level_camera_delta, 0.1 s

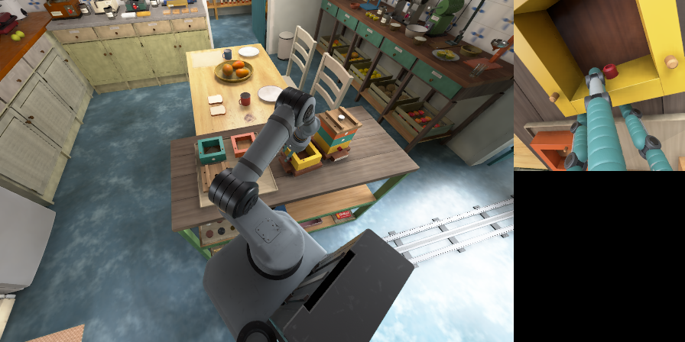R 169 794 666, -11 96 27, 63 28 -72, 50. Base. Head -41 55. Camera 864, 0 82 57, 100 0 0

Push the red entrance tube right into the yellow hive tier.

R500501499500498500494 B500500500
